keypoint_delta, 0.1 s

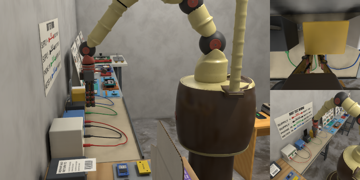R -235 479 1446, 1 100 0, -15 0 99, 15. Base. Camera 538, 0 27 96, 100 1 0

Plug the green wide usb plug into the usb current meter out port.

R501500501491500514496500485 B500500500
